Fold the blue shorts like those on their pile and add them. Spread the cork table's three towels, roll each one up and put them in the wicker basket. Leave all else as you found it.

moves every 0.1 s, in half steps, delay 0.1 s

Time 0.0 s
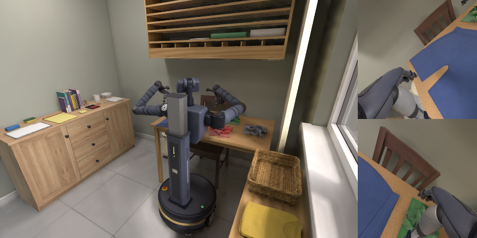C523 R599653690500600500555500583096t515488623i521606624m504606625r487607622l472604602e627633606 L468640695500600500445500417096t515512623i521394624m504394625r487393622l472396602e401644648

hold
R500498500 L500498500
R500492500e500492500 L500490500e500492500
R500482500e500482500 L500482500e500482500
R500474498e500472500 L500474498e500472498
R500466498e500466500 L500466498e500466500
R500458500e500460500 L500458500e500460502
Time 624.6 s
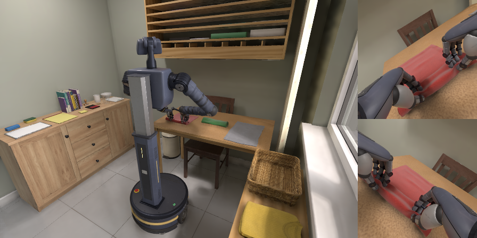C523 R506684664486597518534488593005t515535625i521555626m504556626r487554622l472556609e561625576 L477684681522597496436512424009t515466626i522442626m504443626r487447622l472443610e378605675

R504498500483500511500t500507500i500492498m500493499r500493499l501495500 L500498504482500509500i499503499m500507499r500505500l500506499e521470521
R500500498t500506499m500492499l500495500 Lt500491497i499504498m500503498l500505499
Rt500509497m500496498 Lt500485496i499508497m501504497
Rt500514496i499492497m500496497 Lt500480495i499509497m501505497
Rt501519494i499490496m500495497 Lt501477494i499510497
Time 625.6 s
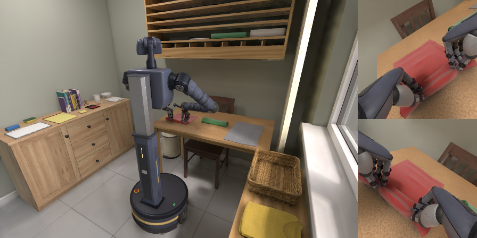C523 R507682665478597503534505594001t516535626i523551626m503551626r487547621l472549609e564621581 L478682682514597482436495424005t516464626i521444627m504445626r487452622l472451609e384597681

R513484519481500511500 L509486520481500511500
R513486521483500511500 L511486521481500511500
R513490523483500511500 L511490523483500511500
R515494525481500511500 L513492525483500511500
R517496525481500511500 L513498527481500511500
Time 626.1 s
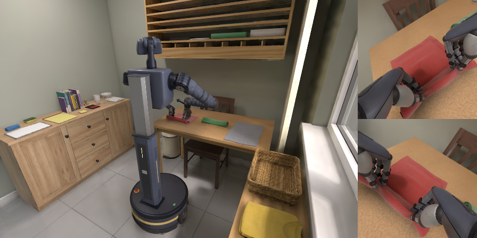C523 R510678670467593486533525591000t516535626i523551626m503551626r487547621l472549609e565615588 L480678687504594465437475426005t516464626i521444627m504445626r487452622l472451609e392586687

R517500525483500511500 L515500527481500511500
R515504525483500511500 L513502527483500511500
R515506523482500509500 L513506525483500513500
R513508521484500509500 L511508521485500511500e538510498
R513508519488500507500 L509510518488500507500e528512497
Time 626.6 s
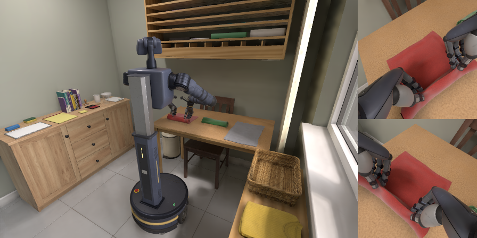C523 R513679676458586470529544585000t516535626i523550626m503551626r487547621l472549609e563613597 L484679693494586449441456432005t516465626i521444627m504445626r487452622l472451609e404584688

R511510515492500504500 L507510516492500504500e518514495
R506510510 L505510512e512512495
R504508506 L502508506e508508498
L500506502e506500500
R502502500 L500502502
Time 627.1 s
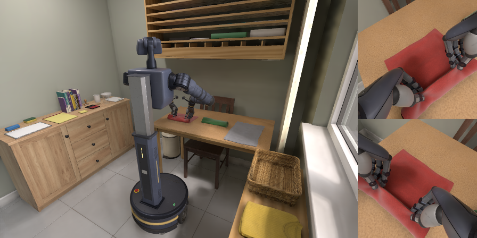C523 R515681679456583466528549583000t516535626i523550626m503551626r487547621l472549609e560612601 L486681696492583445442451435005t516464626i521444627m504445626r487452622l472451609e409587687

hold
hold
R500500498502500498500
R502502502506500496500t500515495i498494497m501499498r500503501l499503501 L502500504508500496500t500484495i499508497m501503498r500498500l499497501
R504504506512500491500t499502498i499507501m501510500r500511501l498511502 L504502506514500491500t499498497i500494500m500493499r500489501l498488502
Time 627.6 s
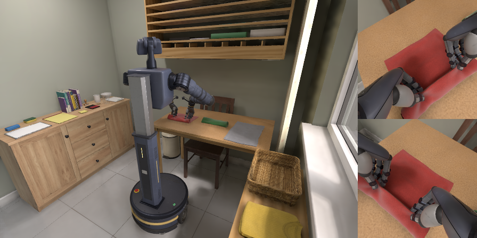C523 R515681679457584467528547583000t516535626i523550626m503551626r487547621l472549609e560613601 L486681696492584446442452434005t516465626i521444627m504445626r487452622l472451609e409587687

R504504506519500489500t499488498i500520500m501516500r499522502l499522501e511498487 L504502506519500489500t499513498i500486499m500487499r499480501l499477501
R502502506523500487500t500484499i500522501m500518500r500523501l501524499 L502502506523500487500t499517498i500484498m500484499r500480500
R502500506523500487500t500484500i499518499r501514499l502515499 L504500504523500487500t499518499i500486498m500486500r501488499l502486499
R500500506523500487500t500492500i499509499m500509500r501507498l502507499 L506500502523500487500t500508500i500493499m500492500r501492499l502492499
R500498504523500487500m500505500r500504499 L504500502521500487500t500502500i500498500m500497500r500494499
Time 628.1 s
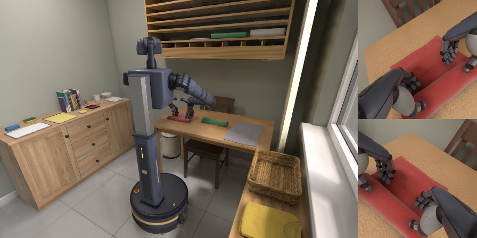C523 R517682682467593483532528590036t515520625i521573626m504571625r488572622l472575610e562613598 L487682699502593463438472427040t515481624i521426625m504426625r487430622l472426610e406584688

R498496504521500489500 L502498502519500487500t500499500
R498492502517500489500 L502490500517500489500r500498500
R500486502516500491500 L500486500516500491500
R498480496512500493500 L500480496512500493500
R494478492508500496500 L497478490508500496500
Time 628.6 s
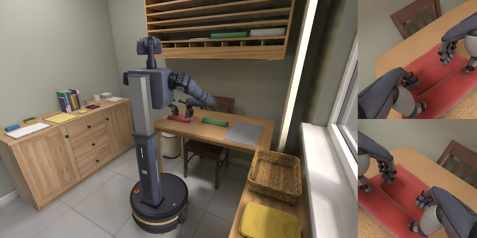C523 R517680683476597500534508594041t515519624i521574626m504575626r487575622l473576609e563615593 L488680700512597479436491424041t515481624i521425625m504425625r487425622l473423609e399588687

R489478487 L493478486506500496500
R489482481502500498500 L489482481
R493488486502500500500 L491488486
L498496494500500500500
hold
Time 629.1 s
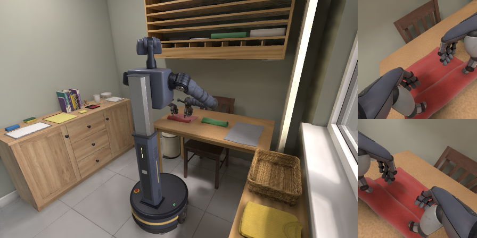C523 R515675680478597504534504594041t515519624i521574626m504575625r487575622l473576609e564616590 L487675696514597482436496424041t515481624i521425625m504425625r487425622l473423609e393588686

R500502500
hold
hold
R498500498
hold
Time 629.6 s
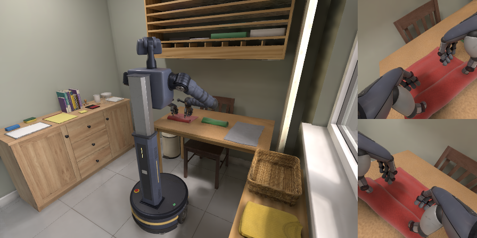C523 R515676680478597504534505594041t515519624i521574626m504575625r487575622l473576609e564616589 L487676696514597482436496424041t515481624i521425625m504425625r487425622l473423609e393589686

R498500500
hold
hold
hold
R491498484510500494500t500504500i500497500m500499500r500498500l500499500 L491498484510500496500t500498500i500501500m500501500r500502500l500502500e480514493
R482496469519500487500t500509499i500495499m500498499 L482498469519500489500t500493500i500503500m500502500e457532482
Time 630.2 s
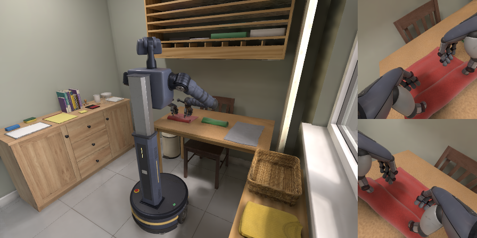C523 R515676680478597503534505594041t515519624i521574626m504575625r487575622l473576609e564616590 L487676696514597482436496424041t515481624i521425625m504425625r487425622l473423609e393588686

R478500461525500487500t500503500i500497500m500499500 L478500461525500485500t500498500i500501500m500501500
R478506463525500487500t500499500i500501500m500499500e492526460 L480506465525500485500t500495500i500503500m500502500
R483522471525500485500e486530465 L485520473525500485500t500502500i500501500m500501500
R487532481525500485500e478532465 L489532481525500485500i499500500
R491534488523500487500t500499500 L493536486523500487500i500499500
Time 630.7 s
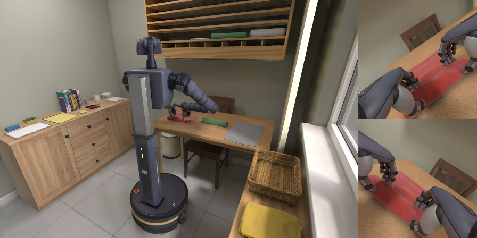C523 R510677672490596524533480592035t515522624i521572626m504573625r487573622l473576609e563622580 L482677689526597503436520425033t515476624i521429625m504427625r487427622l473425609e382601679

R496532492521500489500 L496532492521500487500
R498524496518500491500 L500524496517500489500
R500516500512500493500 L500516500512500493500
L500508502506500496500
R502504502
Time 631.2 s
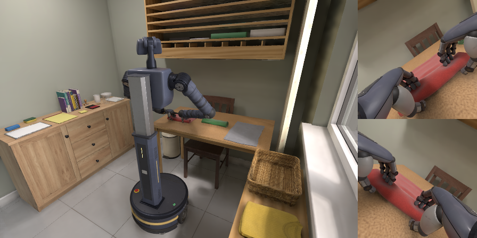C523 R509684671499591541530461587036t515521624i521573626m504573625r487573622l473576609e557629573 L482684687535591520439539431036t515479624i521428625m504428625r487427622l473425609e379612671

L500502500
hold
hold
hold
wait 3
R504502504510500494500t500504500i500494500m500495500r500495500l500496500 L500500504510500496500t500496500i500505500m500505500r500505500l500504500
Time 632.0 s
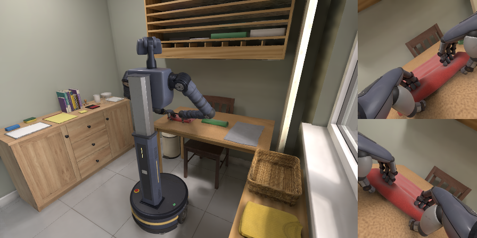C523 R510684671500591541530461587036t515521624i521573626m504573625r487573622l473576609e557629573 L482685688536591520440540431036t515479624i521428625m504428625r487427622l473425609e379613670

R506502506519500489500 L502502506518500491500e499518488
R502502502519500489500t500504500i500494500m500495500r500495500l500496500 L502502504519500489500t500496500i500505500m500505500r500505500l500504500
R502500502516500491500t500504500i500494500m500495500r500495500l500496500 L502500504515500489500t500496500i500505500m500505500r500505500l500505500
R504498506500500500500i500494500m500495500r500495500l500495500 L502498508500500500500i500505500m500505500r500505500l500505500
R508494508483500511500t500504500i500494500m500495500r500495500l500495500 L503494510483498511500t500496500i500505500m500505500r500506500l500505500
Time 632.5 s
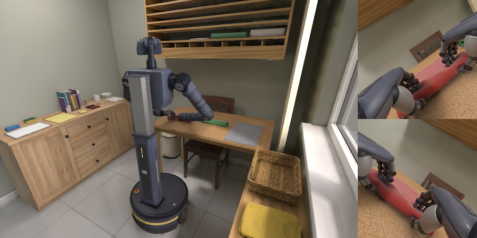C523 R511685672506585553527448581024t515526624i521564626m504566625r487566622l473570609e554632571 L483685689543585531443552437024t515473624i521435625m504435625r487434622l472431609e379617668

R508492510473500515500t500504500i500493500m500495500r500494500l500495500e525474525 L504490510473500515500t500496500i500505500m500505500r500506500l500505500
R506492508471500515500t500504500i500493500m500495500r500494500l500494500e526472531 L504492510471500517500t500496500i500505500m500505500r500506500l500506500
R506494508471500515500t500505500i500493499m500494500r500494500l500494500e522472531 L504492510471500517500t500496500i500505500m500505500r500506500l500506500
R506494508471500515500t500505500i500492499m500494500r500494500l500494500e520472531 L502494508473500515500t500496500i500505500m500505500r500506500l500506500
R506494506473500515500t499507500i500492499m500494500r500494500l500494500e520472531 L502496506473500515500t499495500i500506500m500506500r500506499l500506500
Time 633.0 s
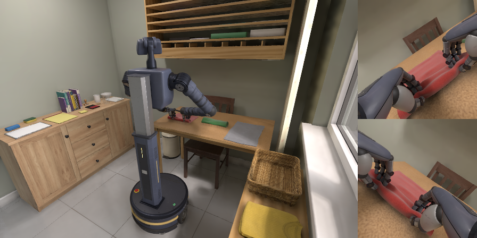C523 R512683674493595530532473591014t516529625i522557626m504559626r487557622l472561610e559626577 L483683691530595509438527427012t516469625i521442626m504442626r487443622l472440609e382608675

R504496504475500515500t499503499i499492498m500493499r500494499l500494500 L502496504473500515500t499494500i500506500m500506500r500506499l500506500
R502498502483500511500m500492499r500493499l500494500 L502496504483500511500t499493499i500507499m500506499r500506500l500506500
Ri499496498m500492498r500494499l500494500 Lt500491499i500508498m500507499r500505500l500506500
Ri500497499m500492498l500495500 Lt500496499i499508498m500507499r500504500
Rt500511498i500495499m500497498 Lt500491498i499506498m501503498
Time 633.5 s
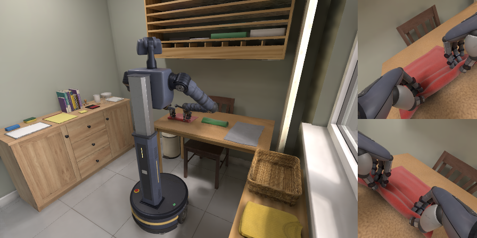C523 R512682674485598516534490594012t515526625i521553626m504552627r487549622l472551610e563621583 L484682691521598495436510424006t515468626i522446627m503447627r487451622l472450610e386599681

Rt500516497i499493498m501497498 Lt500485496i499509497m501504497
Rt501519496i499490497m501496497 Lt501480494i499510496m501505497
Rt500518495m501494497
Rt500517495i499489496
Rm500493497
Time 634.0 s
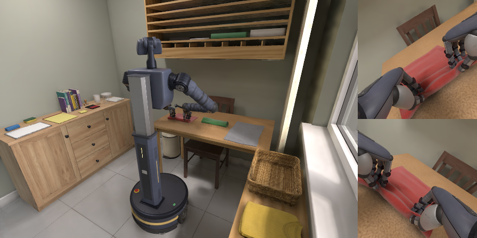C523 R512682674485598516534490594008t517530625i522552626m504553627r487548622l472549610e563621583 L483682691521598495436510424004t516466625i522447626m504447626r487453622l472451610e386599681

hold
R504494504492500504500 L500494504492500504500
R506486508482500509500m501493497 L504486510482500509500e525456523
R511482515479500511500 L509482518479500513500
R513484519479500513500 L509482520479500513500
R515484521479500513500 L511484521479500513500
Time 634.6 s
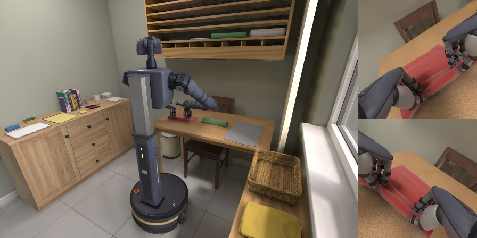C523 R513680676479598506534502594007t517531625i521552626m503553627r487548622l472549610e564617587 L484680693515598485436498423004t516466625i522447626m504447626r487453622l472451610e391592685

R515486523477500513500 L511486523477500513500
R515490527477500513500 L513490527477500513500
R517494529479500513500 L514494531479500513500
R519498527479500511500 L516498531479500513500e544494502
R519500527479500511500 L515500529479500513500e536518496
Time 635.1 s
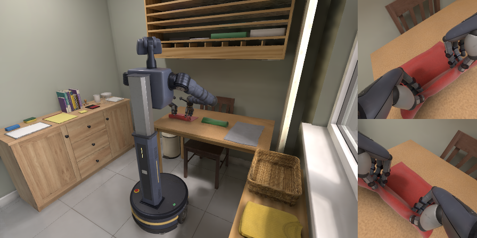C523 R516677681467593486533525591007t517531625i521552626m504552627r487548622l472549610e564611596 L487677698504593465437475426003t516466625i522447626m504448626r487453622l472451610e405579689

R517502527479500513500 L513506525479500513500
R517506527479500513500 L513508525479500513500
R515510523482500509500 L511512521483502511500
R513512519488500507500t499517495 L509512520488502507500
R511510513494500504500 L505512514494500504500
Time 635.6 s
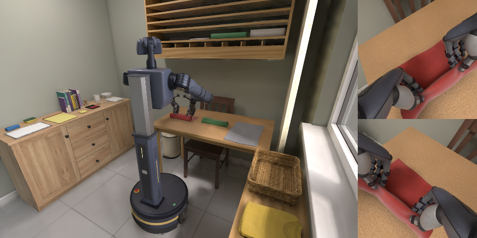C523 R520678688457585469529546584007t517531625i521552626m504552627r487548621l472549610e558609607 L491678705494585447441454433003t516466625i522448626m504448626r487453622l472451610e415587687

R508510510498500500500 L503512510
R506508506 L500508506
hold
L498502502
hold
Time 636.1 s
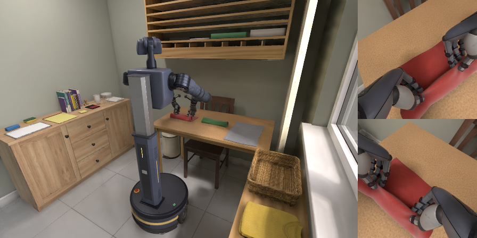C523 R522681690456583466528548583007t517531625i521552626m504552627r487548621l472549610e555609610 L492681707492583445442451435003t516466625i522448626m504448626r487453622l472451610e419590685

hold
R504502502506500496500t499512496i499496498m500499498r500504501l499504500 L500502504506500498500t500489496i499504498m500500498r500495501l499496501
R504504506512500491500t498500499i500509501m500511500r499514501l498516501 L502502508512500493500t499502499i500491501m500489500r499484501l498485501
R504504508517500489500t498490499i500519500m500518499r500522501l499523501 L502502508519500489500t499513499i499482500m500481500r498475500l499476501
R504502508523500487500t498487500i500517500m501514499r500523501l501520500e517500481 L502502506523500487500t499516499i499480499m500485499r500481500l501478499
